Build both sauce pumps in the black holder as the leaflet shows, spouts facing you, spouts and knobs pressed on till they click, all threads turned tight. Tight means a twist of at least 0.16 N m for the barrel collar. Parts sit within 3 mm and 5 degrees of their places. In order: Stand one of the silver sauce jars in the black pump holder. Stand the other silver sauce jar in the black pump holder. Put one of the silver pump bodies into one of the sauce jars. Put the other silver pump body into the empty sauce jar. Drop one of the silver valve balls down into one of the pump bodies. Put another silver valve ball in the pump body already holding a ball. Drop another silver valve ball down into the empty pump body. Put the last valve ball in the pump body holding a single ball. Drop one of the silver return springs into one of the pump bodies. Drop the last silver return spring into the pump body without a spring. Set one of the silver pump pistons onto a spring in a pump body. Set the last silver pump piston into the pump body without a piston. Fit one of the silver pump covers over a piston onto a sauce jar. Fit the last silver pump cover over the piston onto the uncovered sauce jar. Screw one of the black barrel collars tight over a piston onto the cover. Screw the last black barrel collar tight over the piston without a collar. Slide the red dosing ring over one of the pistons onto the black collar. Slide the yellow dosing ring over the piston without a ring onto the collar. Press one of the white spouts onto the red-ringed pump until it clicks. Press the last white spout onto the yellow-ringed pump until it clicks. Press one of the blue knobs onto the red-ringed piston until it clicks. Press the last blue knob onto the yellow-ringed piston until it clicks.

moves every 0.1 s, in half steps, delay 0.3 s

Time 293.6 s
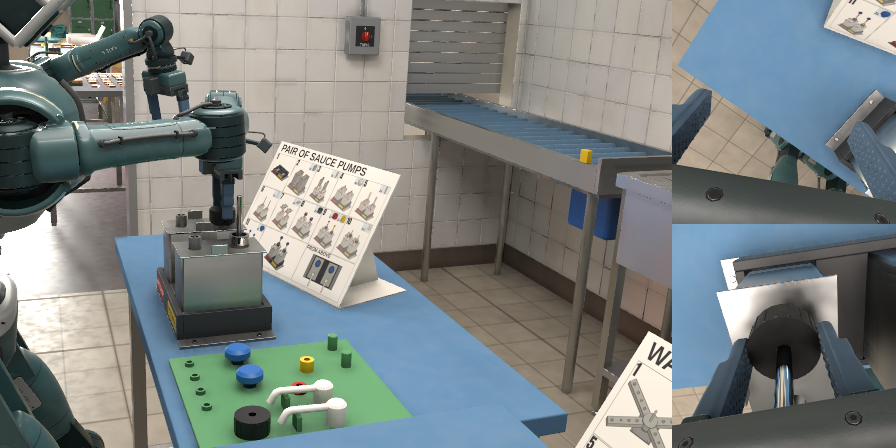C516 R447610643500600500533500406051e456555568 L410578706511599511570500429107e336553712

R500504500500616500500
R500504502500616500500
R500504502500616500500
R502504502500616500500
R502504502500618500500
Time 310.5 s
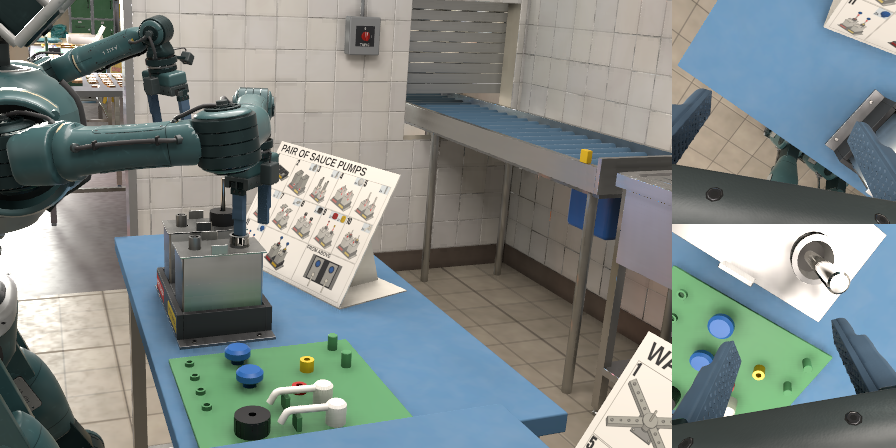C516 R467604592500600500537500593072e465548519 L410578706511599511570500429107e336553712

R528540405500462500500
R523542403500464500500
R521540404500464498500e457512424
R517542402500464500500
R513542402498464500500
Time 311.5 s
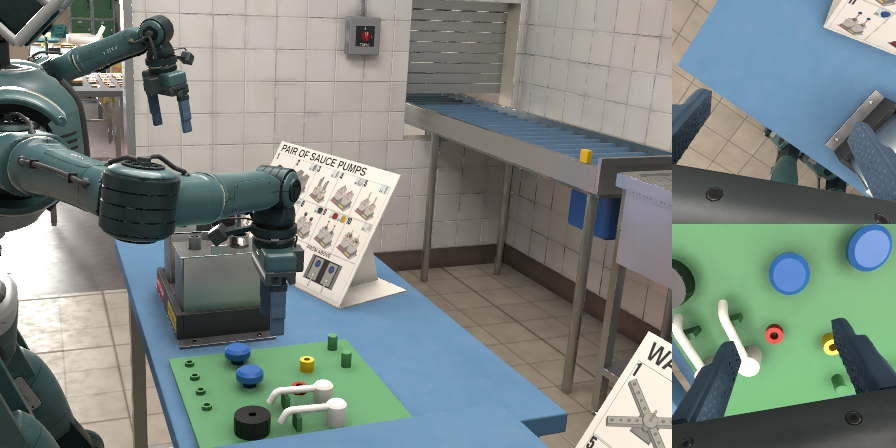C516 R480626539499600500469500595072e446559476 L410579706511599511570500429107e335553712

R486540411500470500500
R485532427498476500500
R488520451498482500500
R494510474500490500500
R497504492
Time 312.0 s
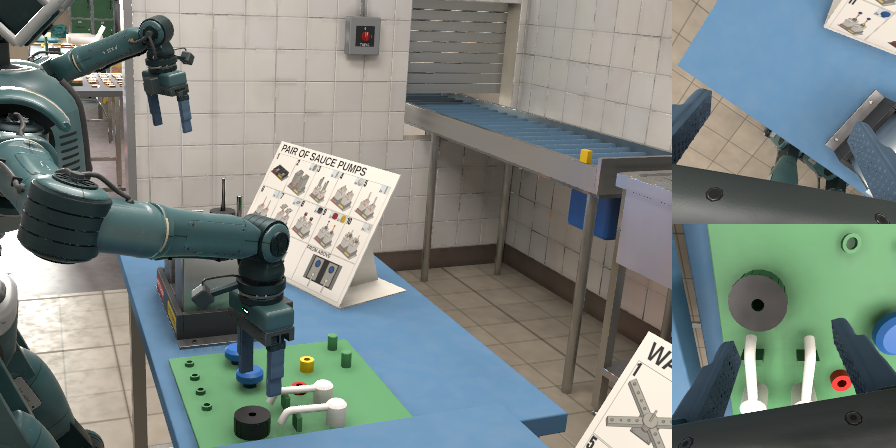C516 R477638514500600500441500581072e429561462 L410579706511599511570500429107e335553712

hold
R500500500
hold
R502510500
R502522500
R500530500
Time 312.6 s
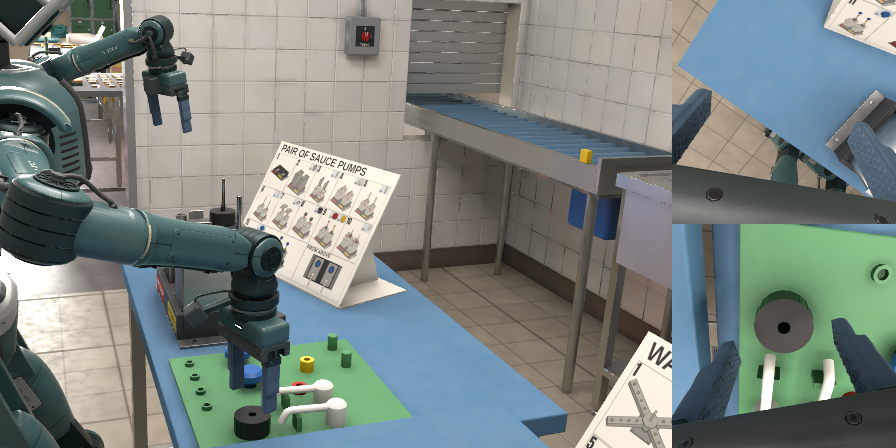C516 R476640509500600500436500577072e424561459 L410579706511599511570500429107e336553712

R500532500
R500530500
R500526500
R500516500
hold
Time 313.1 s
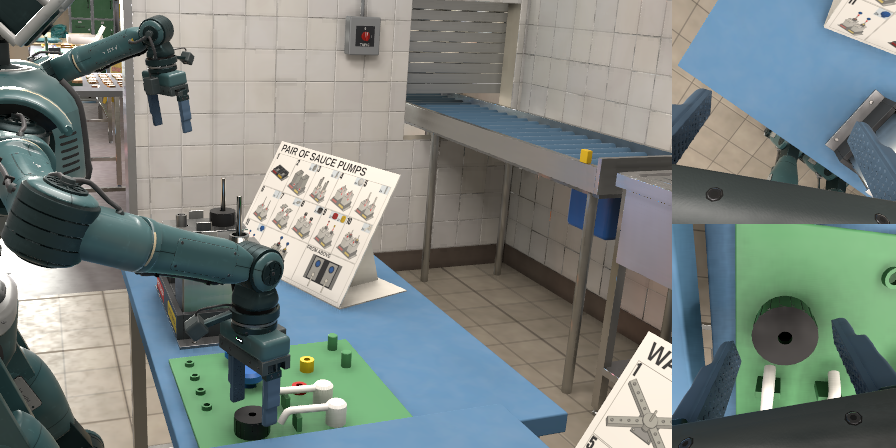C516 R476645509500600500436500577072e426562460 L410578706511599511570500429107e336553712

hold
R500500500500500500468
hold
hold
hold
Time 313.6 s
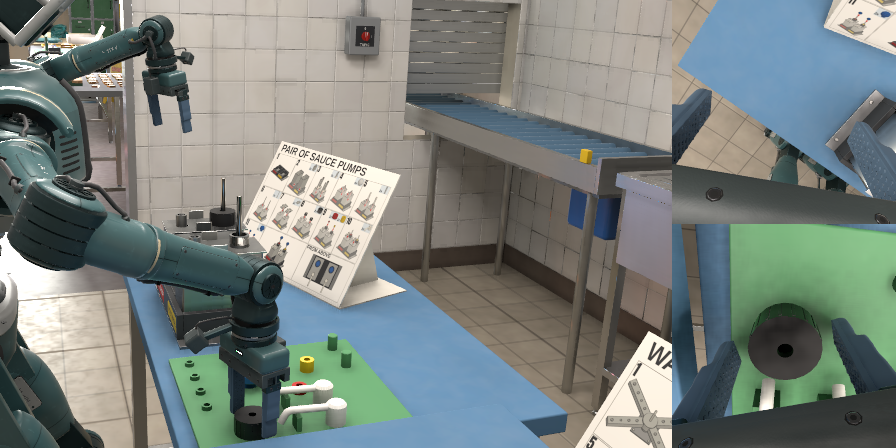C516 R476649509500600500436500577072e427563461 L410578706511599511570500429107e336553712

hold
hold
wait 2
R500482502
R498462504500498500500
R491444517500492500500
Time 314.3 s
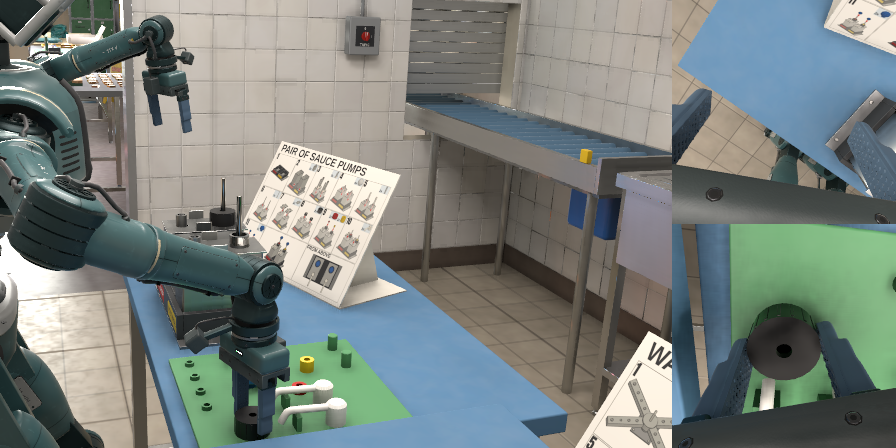C516 R476649509500600500436500577051e427563461 L410579706511599511570500429107e336553712

R485432532500482500500
R478424550498472500500
R476424564500466500500
R475426575500460500500
R475430579500458502500e543486526 Le500500498
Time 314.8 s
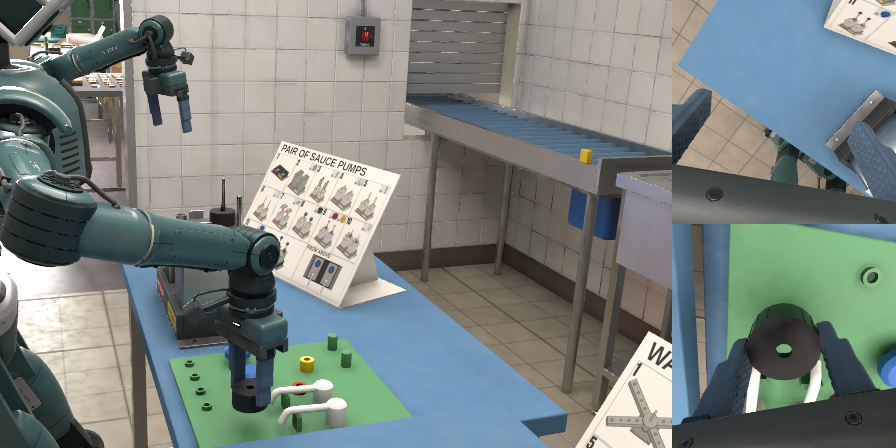C516 R474638513500600500431500572051e425561460 L410578706511599511570500429107e336553712

R479432582500456502500e554482537
R486436584500456500500e558478543
R488438585500454500500
R490438587500454502500
R492442591500454502500
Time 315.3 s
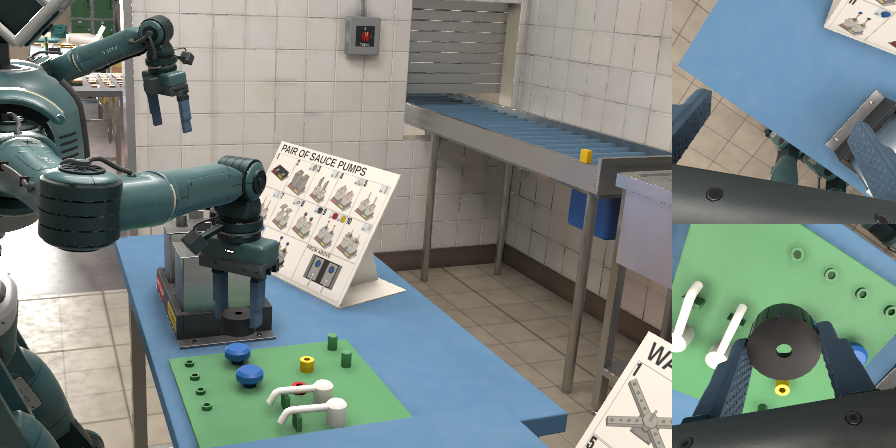C516 R468618533500600500409500542051e434558465 L410579706511599511570500429107e336553712

R496444593500452500500
R498444593502452500500
R500446592502452500500
R501450594500450500500e540464589
R503452596500450500500
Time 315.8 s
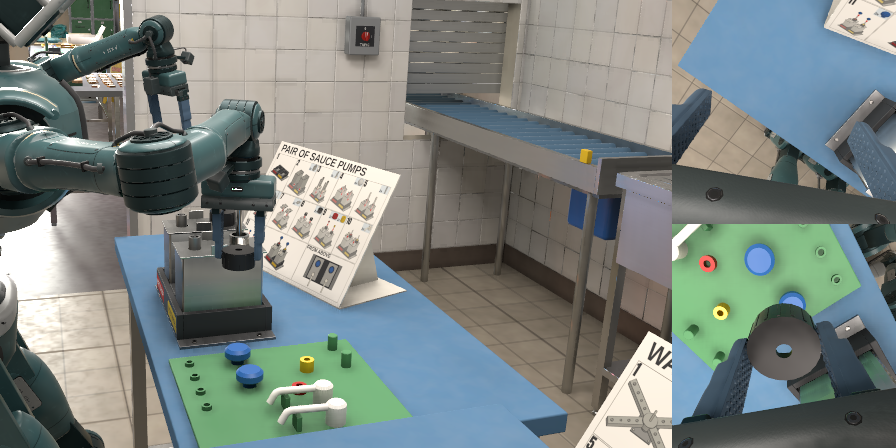C516 R465601557500600499400500498051e452551483 L410578706511599511570500429107e336553712

R503452598502450500500
R503458596502450500500
R501468594500450500500
R500480586500454500500
R500498562502468498500
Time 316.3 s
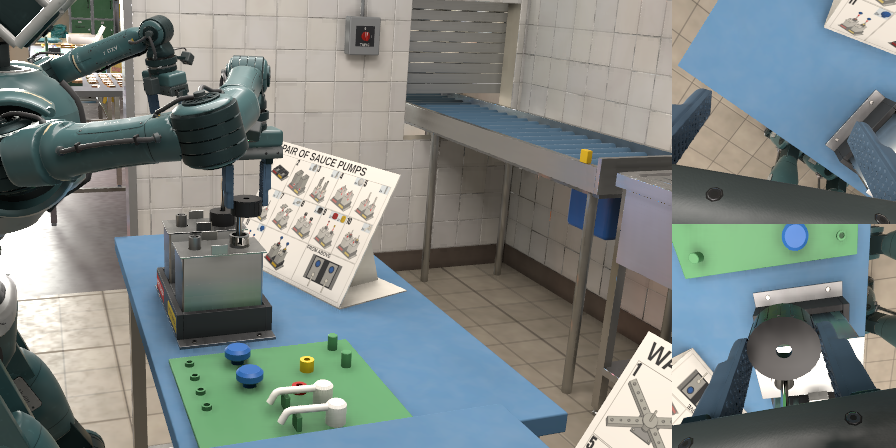C516 R465587583500600500412500453051e462543509 L410579706511599511570500429107e336554712

R501514536502480498500
R501514516
hold
R500500500500500500500
hold
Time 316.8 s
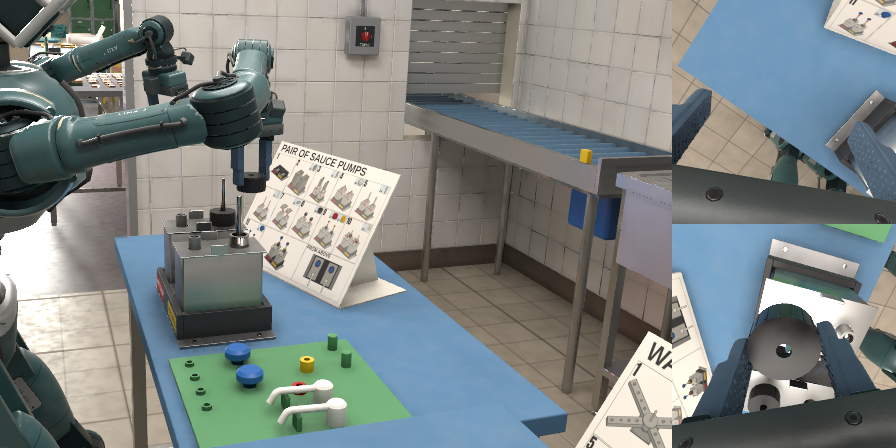C516 R465584603500600500434500424051e464541528 L410579706511599511570500429107e336554712

R498500500
R487504509
R476510518
R472522521
R476532518
R485534509
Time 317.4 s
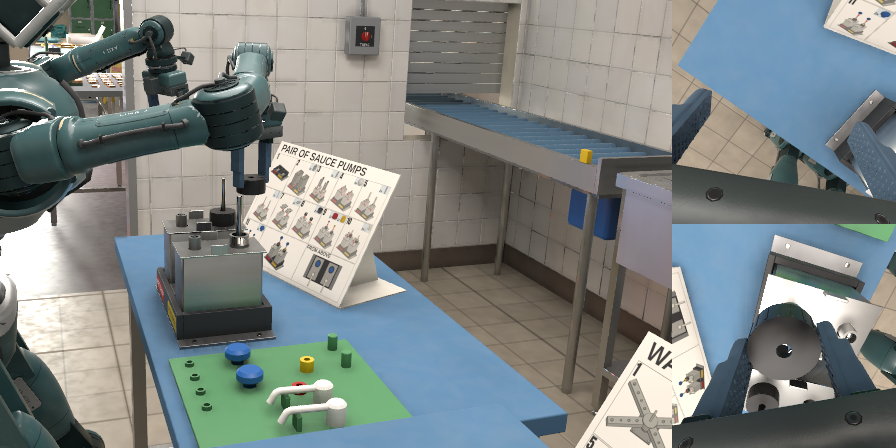C516 R464585604500600500435500424051e464541530 L410578706511599511570500429107e336554712

R494532503
R500530500
R502534500
R502542500
R500550500
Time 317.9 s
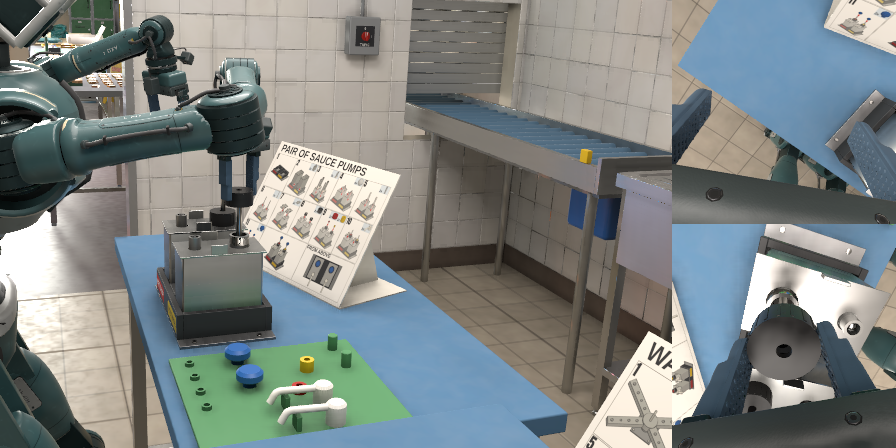C516 R459592608500600500435500424051e465545533 L410579706511599511570500429107e336554712

R500544500
R500530500
R500520500
R500514500
R500508500
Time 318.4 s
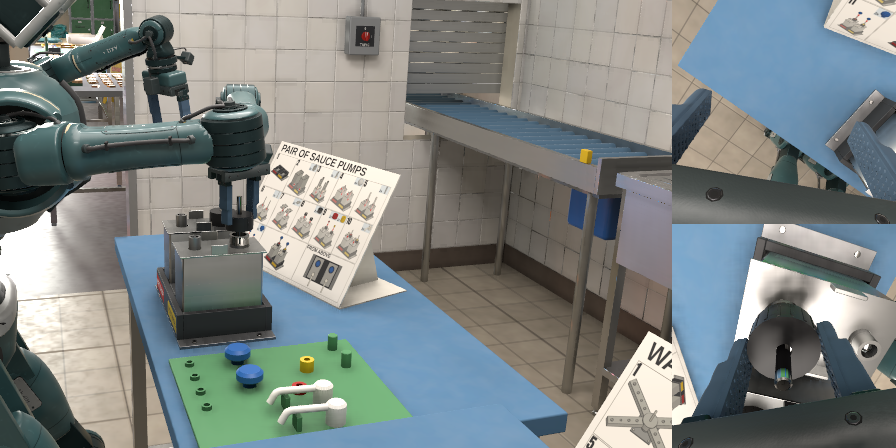C516 R459604608500600500435500424051e466551533 L410579706511599511570500429107e336554712

hold
hold
R500502500
R500496500
hold
R498498502
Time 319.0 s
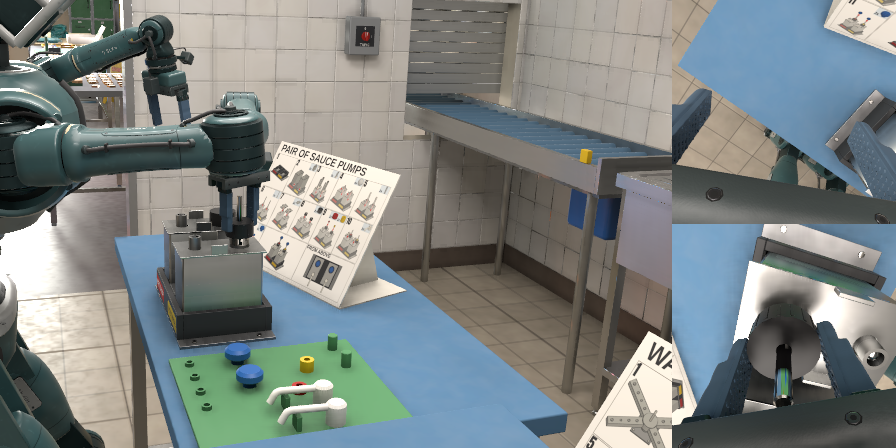C516 R459606608500600500435500424051e466552532 L410578706511599511570500429107e336554712

R498504502
R500510500e500496500
hold
hold
hold
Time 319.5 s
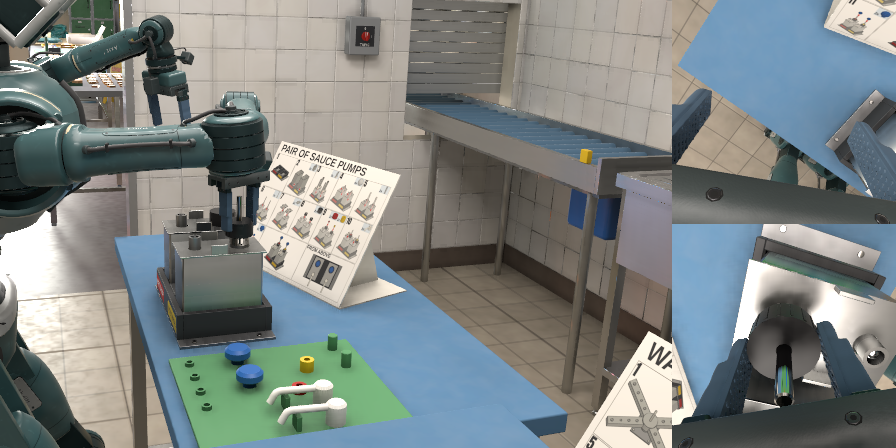C516 R459607608500600500435500424051e466552533 L410578706511599511570500429107e336554712

hold
R500508500500500500504
R500516500
R500516500
R500512502500504500500
R500506500500524500500
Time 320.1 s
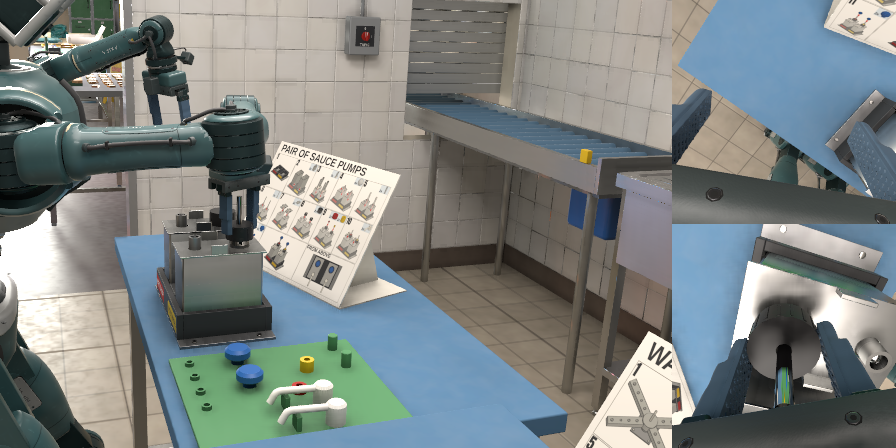C516 R459608608500600500435500424051e466552533 L410579706511599511570500429107e336553712

R500504500500548500500
R500504500500574500500
R500504500500594500500
R500504500500602500500
R500504500500604500500
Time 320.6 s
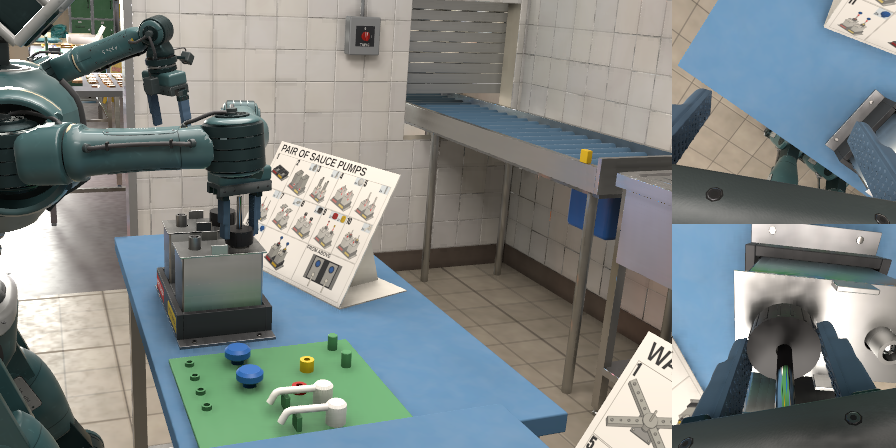C516 R459610608500600500418500443051e466553533 L410578706511599511570500429107e336553712

R500504500500604500500
R500504500500606500500
R500504500500604500500
R500504500500604500500e498488502
R500504500500606500500
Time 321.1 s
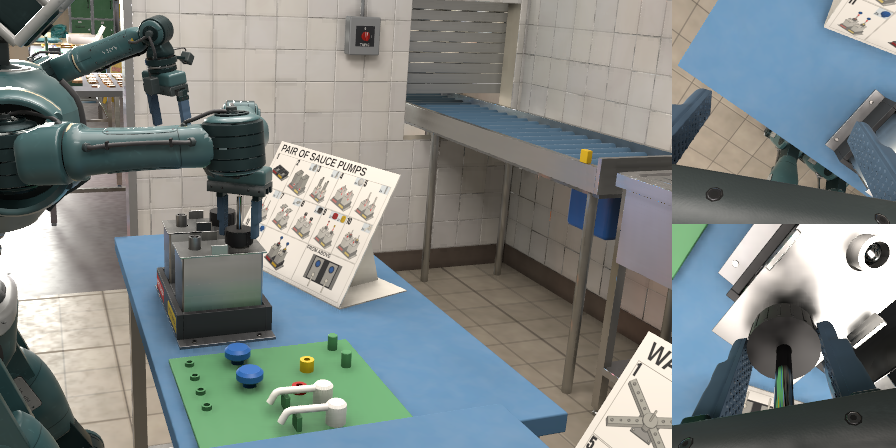C516 R459610608500600500406500534051e466552533 L410578706511599511570500429107e335553712

R500504500500604500500
R500504500500604500500
R500504500500606500500
R500504500500606500500
R500504500500604500500
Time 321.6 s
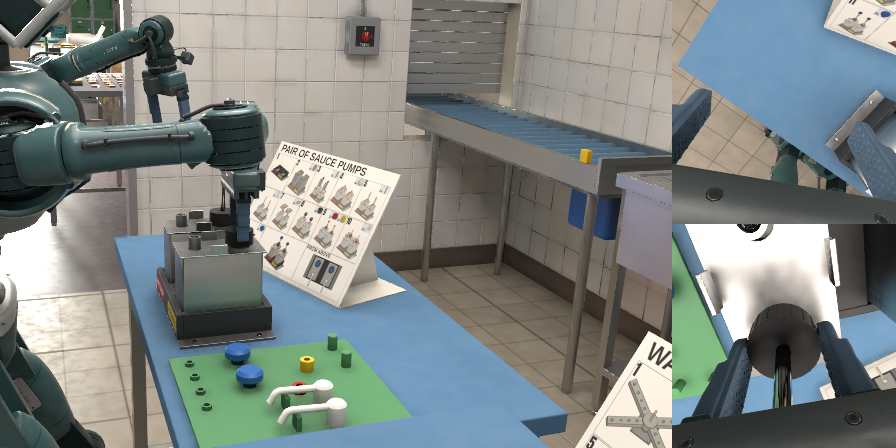C516 R459610608500600500476500597051e466550533 L410578706511599511570500429107e336554712

R500504500500604500500
R500504500500600500500
R500504500500584500500
R500504500500564500510
R500504500500536500509
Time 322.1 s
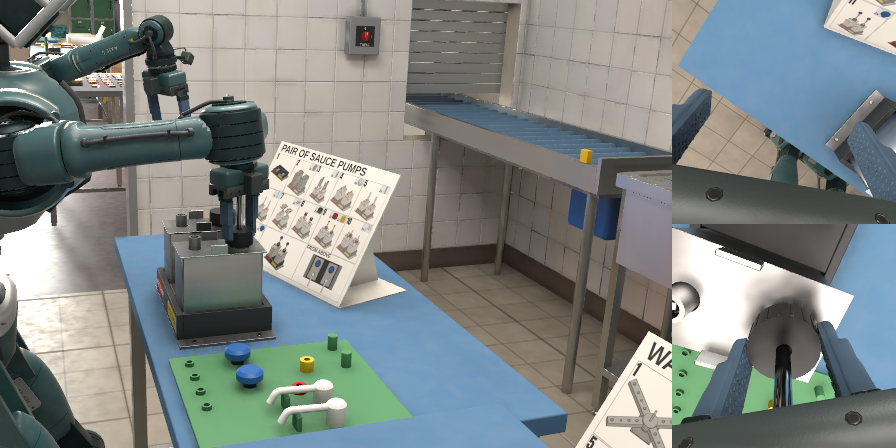C516 R459610608500600500567500574051e466549533 L410578706511599511570500429107e336554712

hold
hold
R500498500500496500500
R500500500500474500500
R500500500500446500500
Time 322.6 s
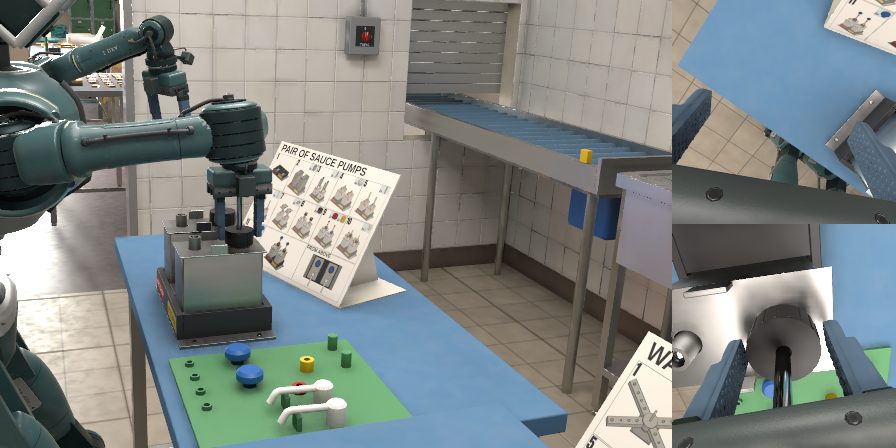C516 R459611608500600500590500543060e466548533 L410579706511599511570500429107e336554712

R500500500500416500500
R500500500500396500500
R500500500500388500500e500500502
R500498500500386500500
R500498500500386500500
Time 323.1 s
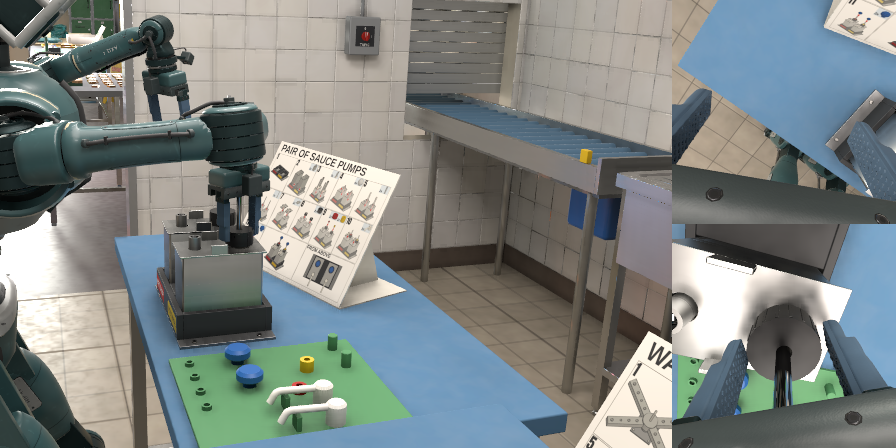C516 R459611608500600500559500581060e466549533 L410578706511599511570500429107e336554712

R500500500500384500500
R500500500500384500500
R500500500500386500500
R500500500500386500500
R500500500500384500500
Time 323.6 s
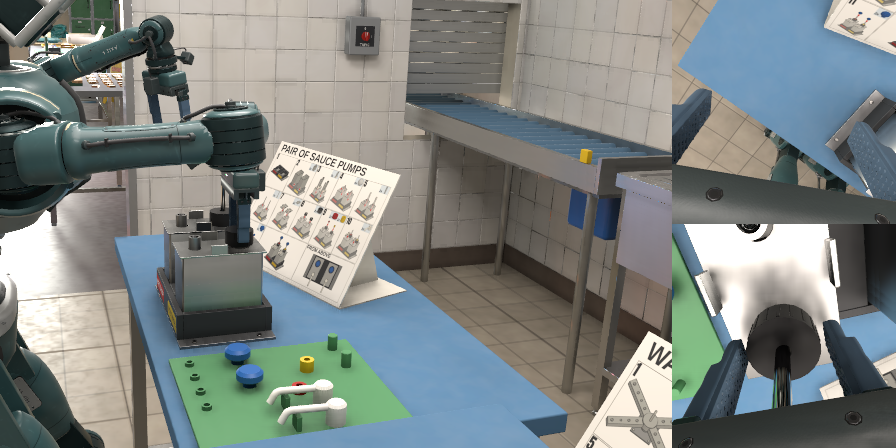C516 R459611608500600500456500590060e466550533 L410579706511599511570500429107e336553712

R500500500500384500500
R500500500500386500500
R500500500500386500500e500496498
R500500500500384500500
R500498500500386500500
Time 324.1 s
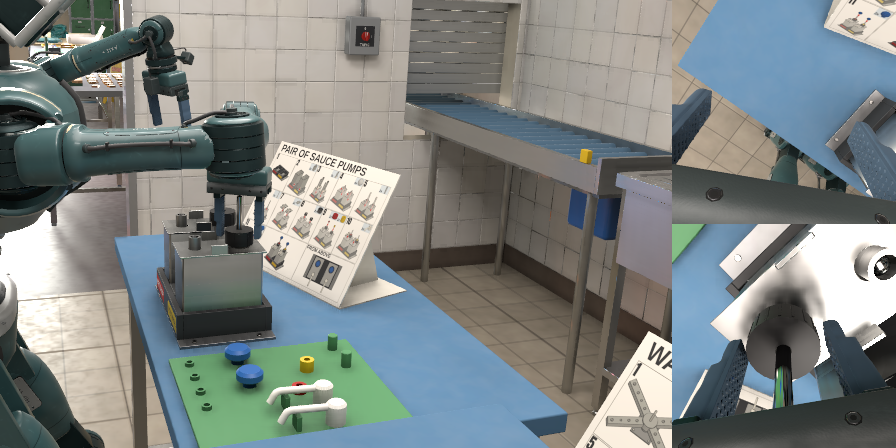C516 R459611608500600500400500503060e466553533 L410579706511599511570500429107e336553712

R500500500500384500500
R500500500500384500500
R500500500500384502500
R500500500500386502500
R500500500500386500500
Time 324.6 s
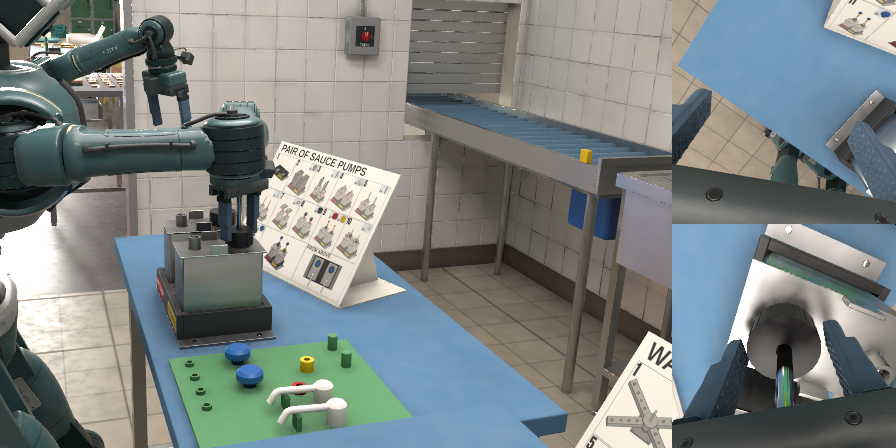C516 R459610608500600500452500412060e466553533 L410578706511599511570500429107e336553712

R500500500500386500500
R500500500500384500500
R500500500500384500500e500494498
R500500500500388500500
R500498500500408500500
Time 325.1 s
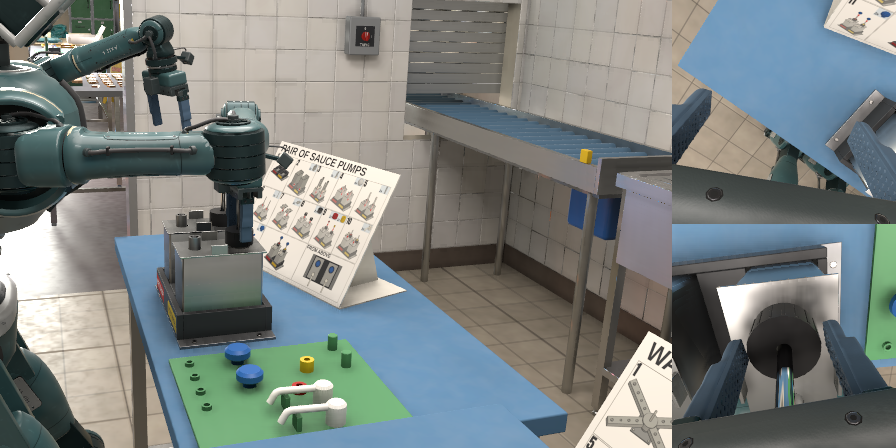C516 R459610608500600500555500416060e466555533 L410578706511599511570500429107e336553712

R500500500500432500486
R500500500500462500500
hold
hold
hold
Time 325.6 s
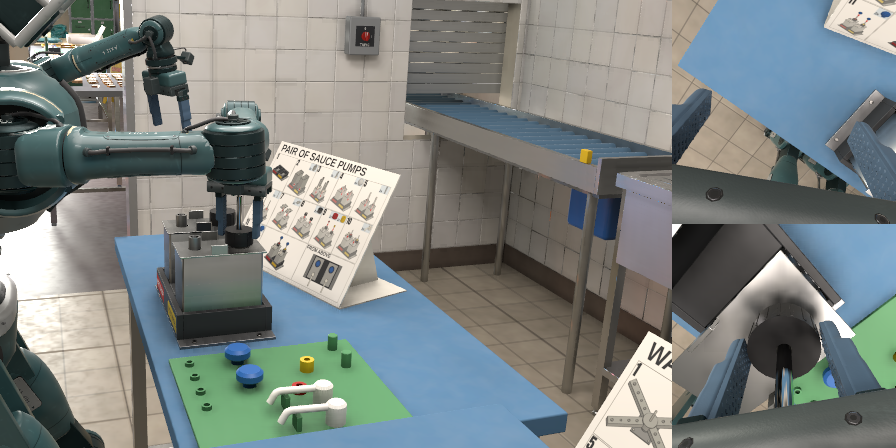C516 R459610608500600500599500486051e466555533 L410579706511599511570500429107e336553712

R500500500500500500494
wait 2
R500502500500526500500
R500502500500556500500
R500502500500584500500
R500504500500606500500
R500504500500614500500
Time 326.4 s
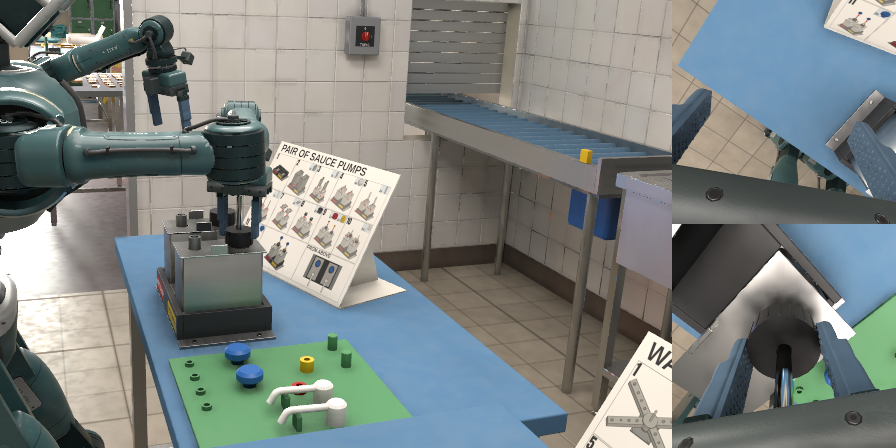C516 R459610608500600500597500474050e466555533 L410578706511599511570500429107e336553712

R500504500500616500500
R500504500500614500500
R500504500500614500500
R500502500500616500500
R500502500500616500500e500492500
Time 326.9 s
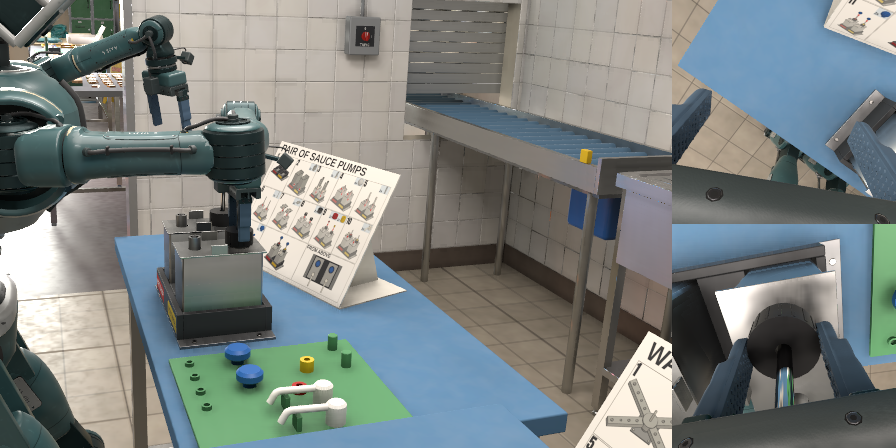C516 R459610608500600500530500405050e466555533 L410578706511599511570500429107e336553712

R500502500500616500500
R500504500500614500500
R500502500498614500500
R500502500500614500500
R500502500500614500500e500494498
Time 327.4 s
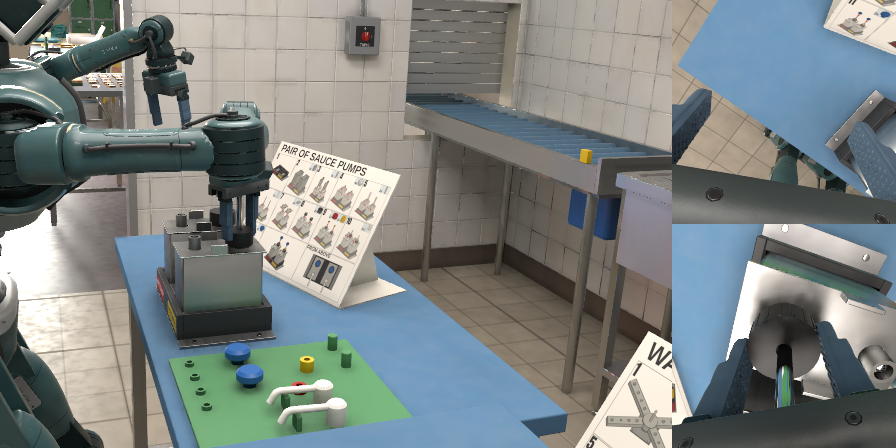C516 R459610608500600500429500429050e466554533 L410578706511599511570500429107e335553712

R500502500500616502500
R500502500500616502500
R500502500500616500500
R500502500500616500500e498488502
R500502500500614502500
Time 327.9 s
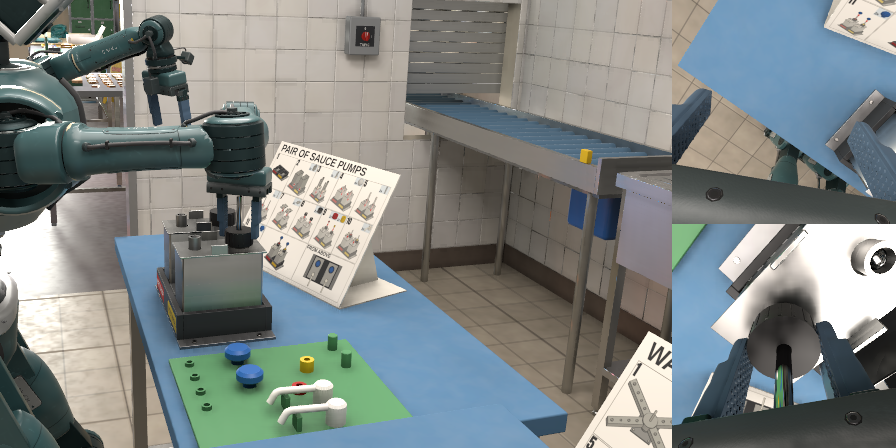C516 R459611608500600500405500530050e466553533 L410578706511599511570500429107e335553712

R500502500500614502500
R500502500500616500500
R500502500500616500500
R500502500502614500500
R500502500502616500500
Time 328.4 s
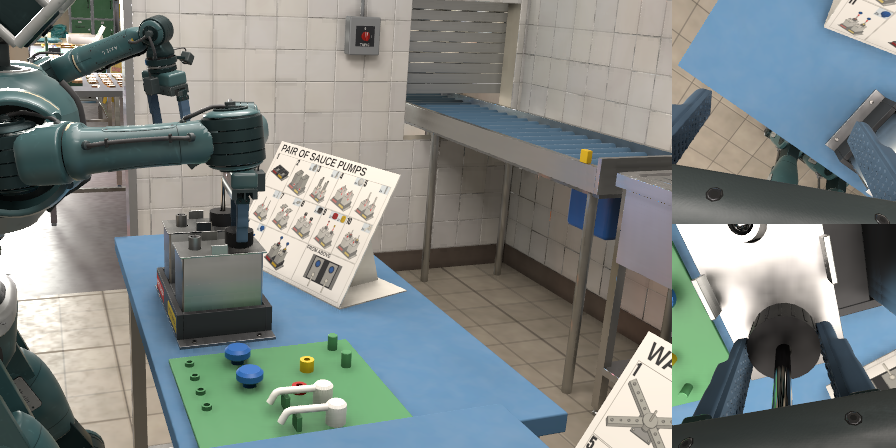C516 R459611608500600500483500599050e466550533 L410578706511599511570500429107e336554712

R500502502500612500500
R500502502500594500500
R500502500502568500510
R500502500502538500500
hold
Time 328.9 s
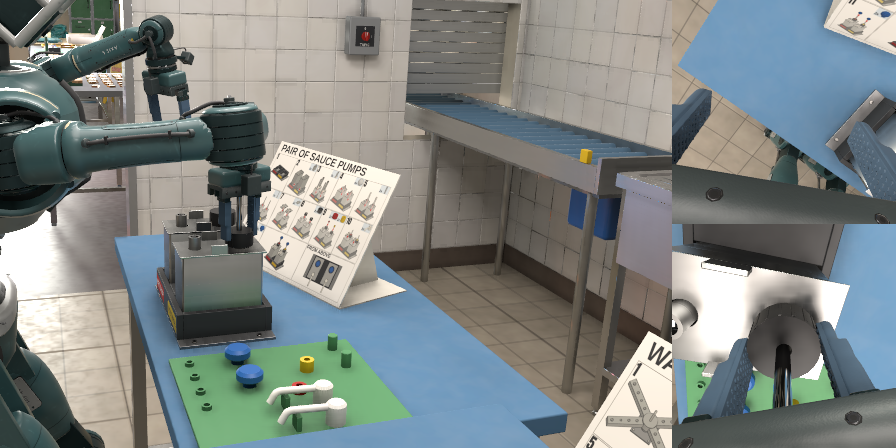C516 R459611608500600499578501563050e466549533 L410578706511599511570500429107e336553712

hold
R500500500500494500500
R500500500500472500500
R500500500500446500500
R500500500500418500500e500498500
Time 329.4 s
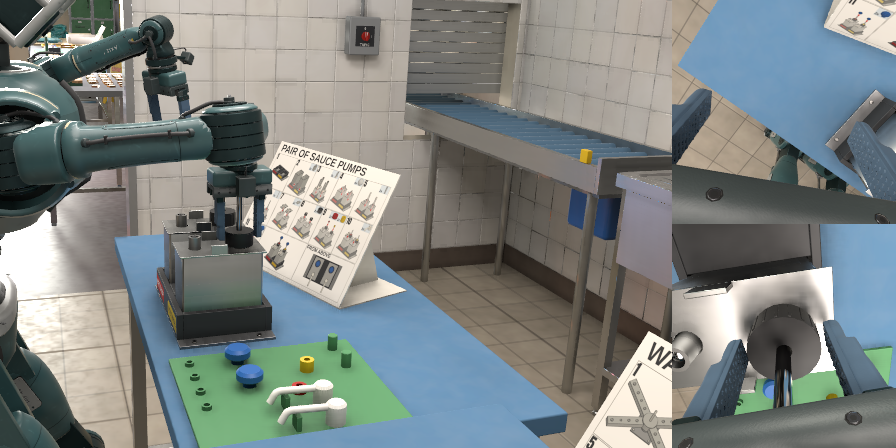C516 R459611608500600500590500543060e466549533 L410578706511599511570500429107e336554712

R500500500500396500500
R500498500500388500500
R500500500500384500500
R500500502500384500500
R500500500500386500500
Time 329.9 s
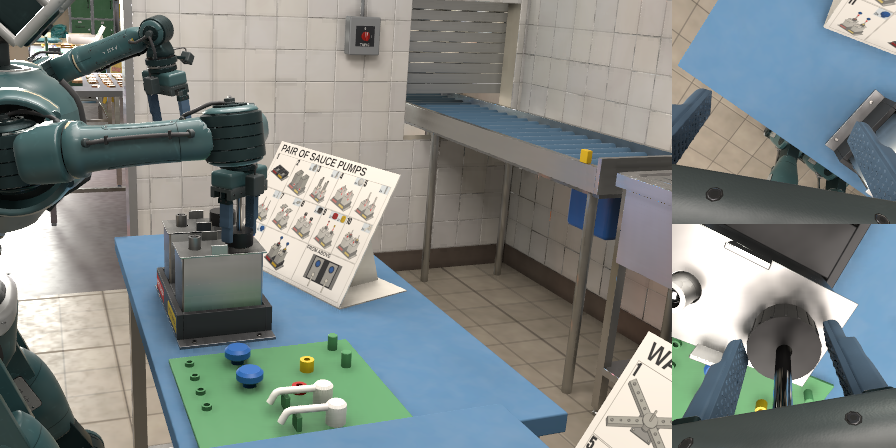C516 R459611608500600500541500591060e466549533 L410578706511599511570500429107e336553712

R500500500500384500500
R500500500502386500500
R500500500502384500500
R500500500500384500500
R500498500500384500500e500500500
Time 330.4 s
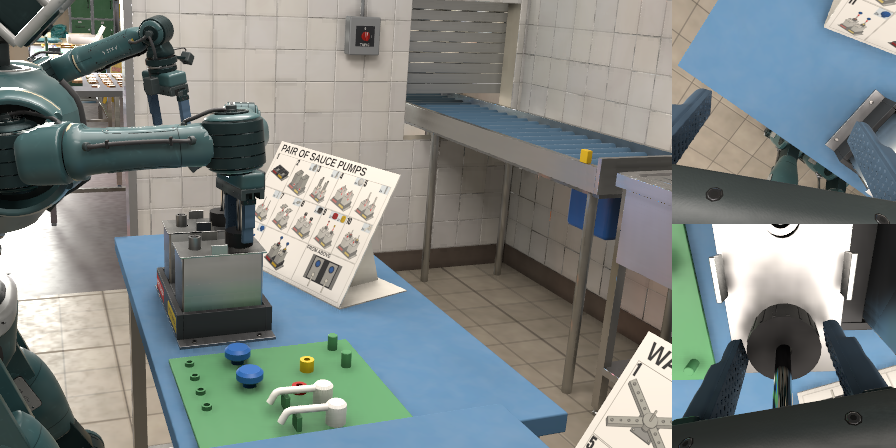C516 R459611608500600500438500578060e466552533 L410579706511599511570500429107e336553712

R500498500500386500500
R500500500500386500500
R500500500500386500500
R500500500500384500500
R500500500500384500500
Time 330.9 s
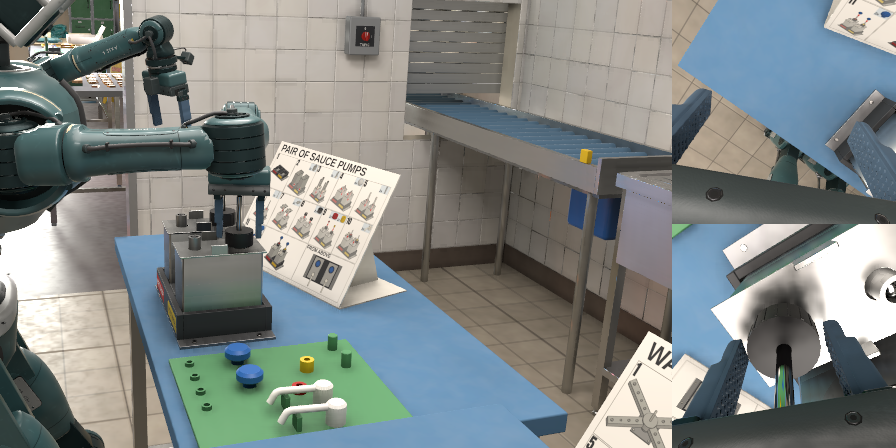C516 R459611608500600500402500481060e466553533 L410579706511599511570500429107e336553712

R500500500500386500500e500496498
R500500500500386500500
R500500500500384500500
R500500500500384500500
R500500500500386500500
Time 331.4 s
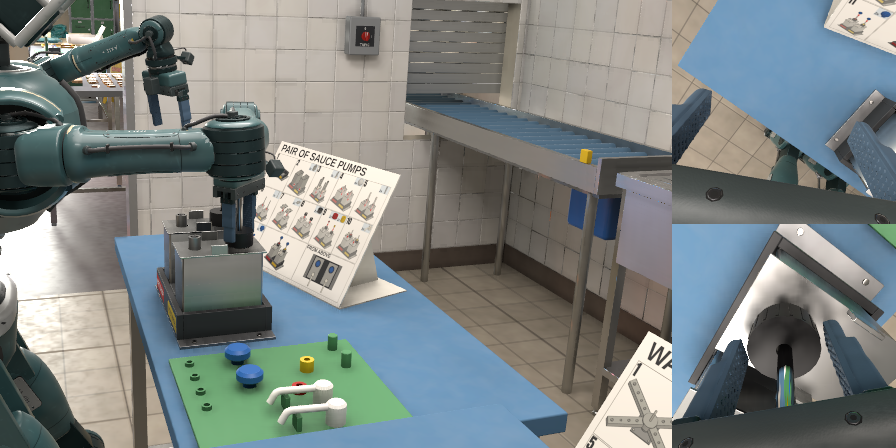C516 R459611608500600500471500404060e466554533 L410579706511599511570500429107e336553712

R500500500500386500500
R500498500500384500500
R500498500500388500500
R500500500500408500500
R500500500500430500486
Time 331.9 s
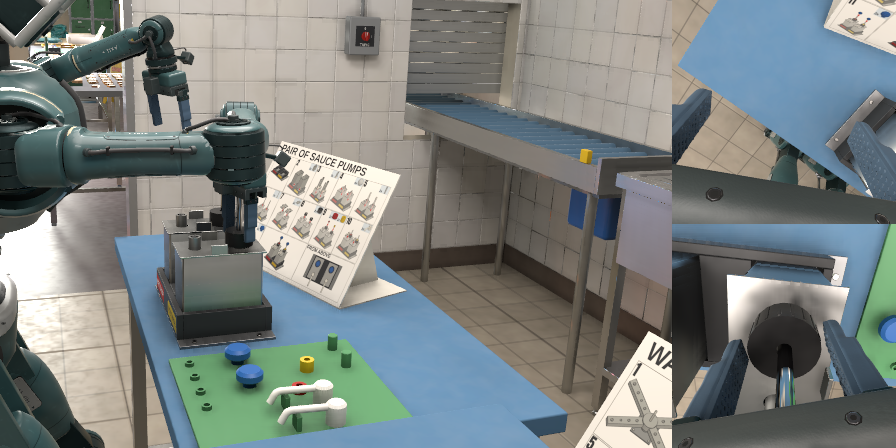C516 R459611608500600500572500431060e466555533 L410578706511599511570500429107e336553712

R500500500500462500500
hold
hold
hold
R500500500500500500493
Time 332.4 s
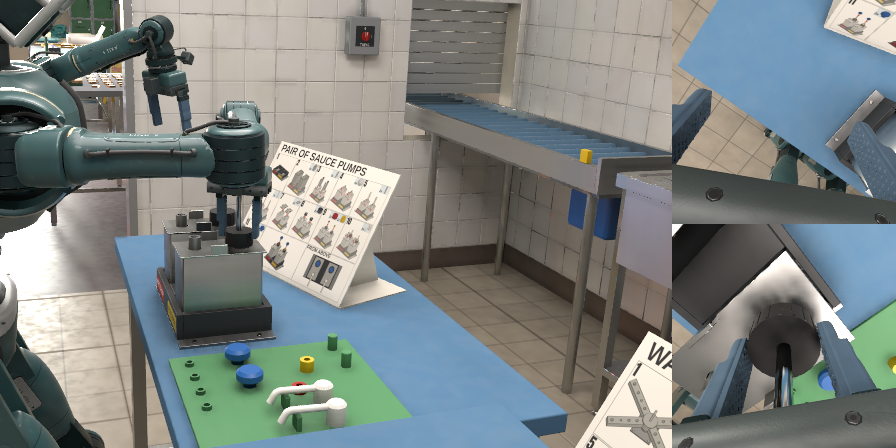C516 R459610608500600500599500488051e466556533 L410578706511599511570500429107e336553712

R500500500500500500504
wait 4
R500502500500526500500
R500504500500556500500
R500504500500584500500e500492498
R500504500500606500500
R500504500500614500500
R500504500500614500500
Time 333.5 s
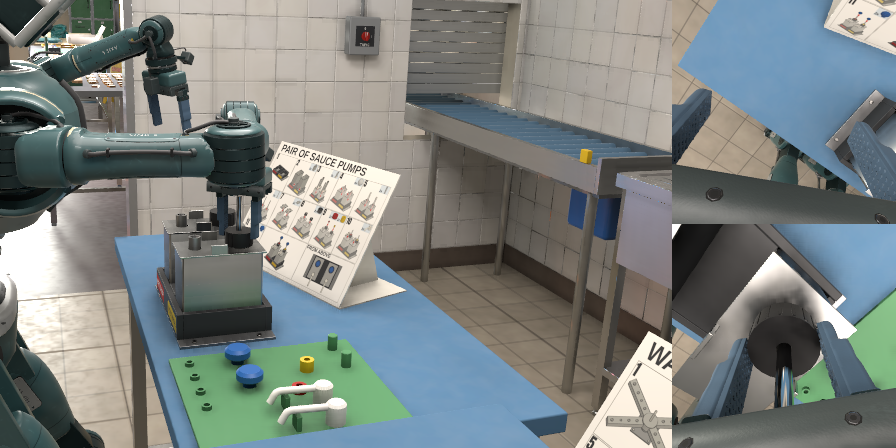C516 R459610608500600500595500468051e466556533 L410578706511599511570500429107e336553712

R500504500500616500500
R500504500500616500500
R500504500500616500500
R500504500500618500500
R500504500500616500500
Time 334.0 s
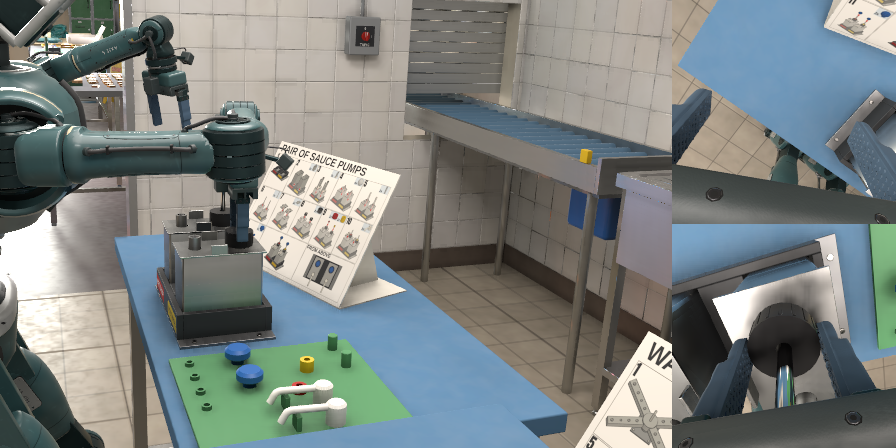C516 R459610608500600500520500402051e466555533 L410579706511599511570500429107e336553712

R500504500500614500500e500494498
R500504500500616500500
R500504500500616500500
R500504500500616500500
R500504500500616500500
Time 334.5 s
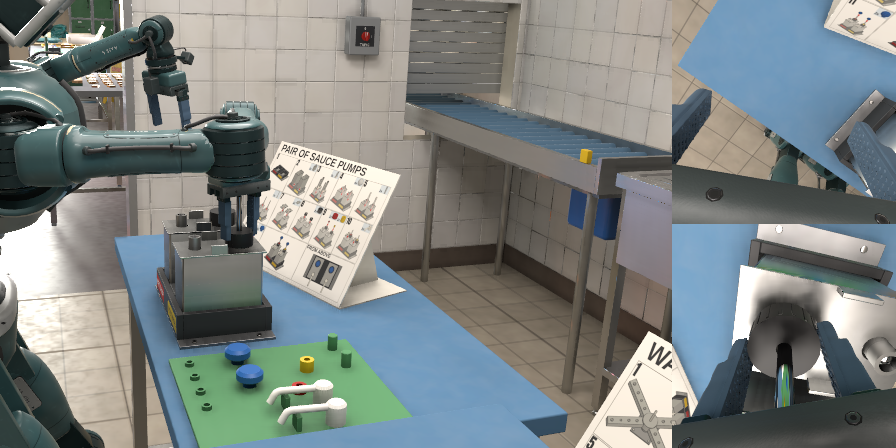C516 R459611608500600500422500437051e466554533 L410578706511599511570500429107e336553712

R500504500500616500500e500492496
R500504500500616500500
R500504500500616500500
R500504500500616500500
R500504500500616500500
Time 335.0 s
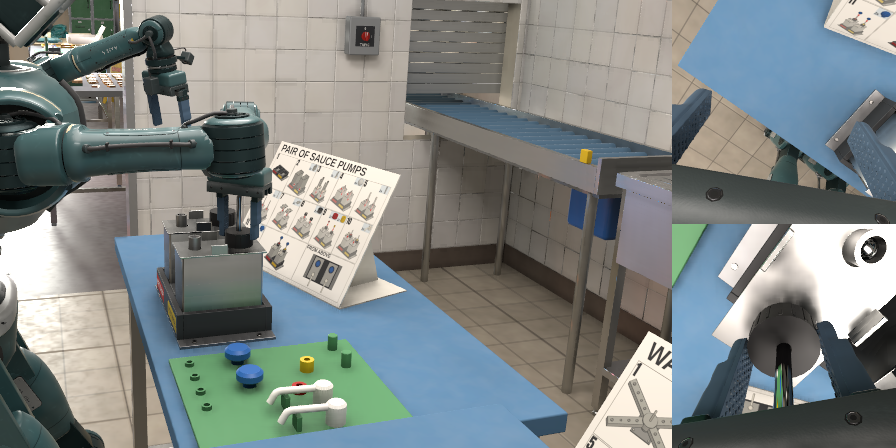C516 R459611608500600500408500540051e466552533 L410579706511599511570500429107e336553712

R500504500500616500500
R500504500500616500500
R500504500500616500500
R500504500500614500500e498486502
R500504500500612500500
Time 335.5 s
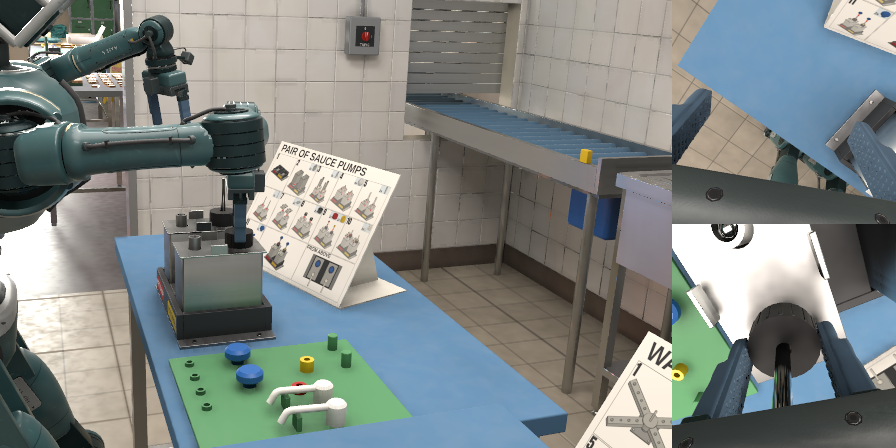C516 R459611608500600500493500600051e466551533 L410578706511599511570500429107e336553712

R500504500500594500500
R500504500500570500510
R500504500500538500509
hold
R500500500500502500500
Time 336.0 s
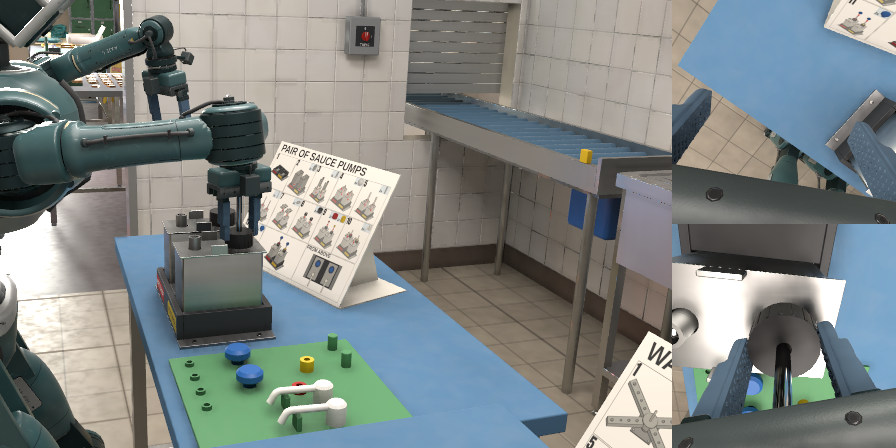C516 R459611608500600500582500558051e466549533 L410578706511599511570500429107e336553712

R500500500500496500500
R500500500500476500500
R500500500500450500500
R500500500500422500500
R500500500500402500500
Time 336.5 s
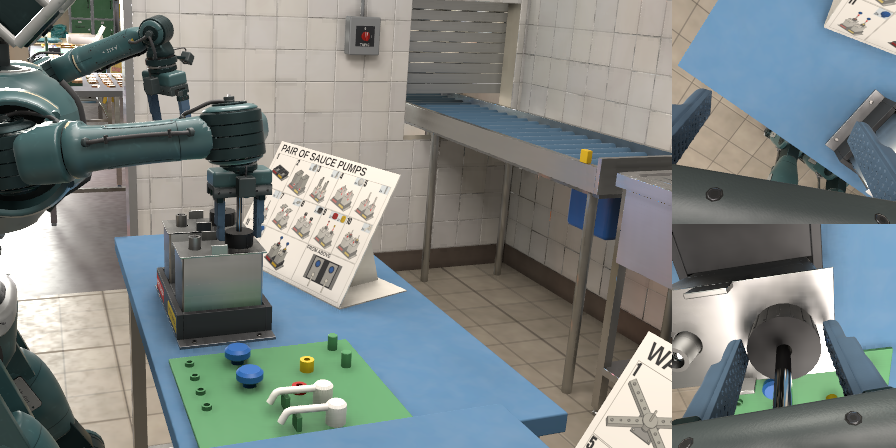C516 R459611608500600500590500544060e466549533 L410578706511599511570500429107e336553712

R500500500500396500500
R500500500500394500500
R502500500500394500500
R502498500502392500500
R500498500502392500500
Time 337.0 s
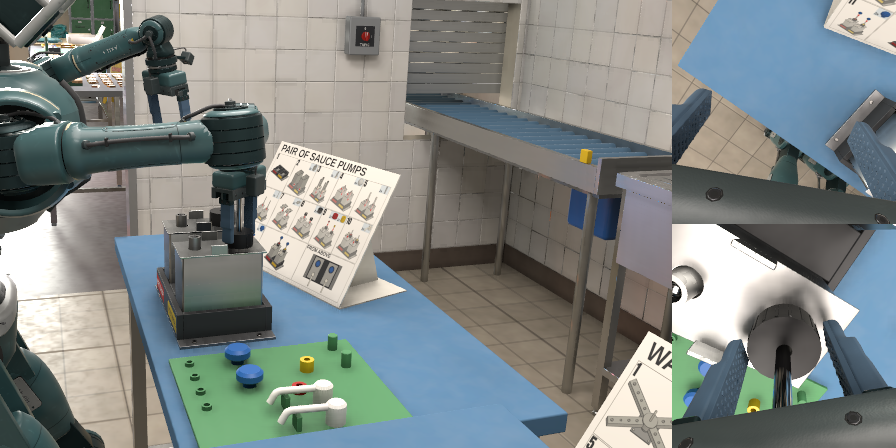C516 R459611608500600500536500593060e466551533 L410578706511599511570500429107e336553712

R498500500500392500500
R498500500500394500500e500498500
R500500500500394500500
R500500500500394500500
R500500500500394500500
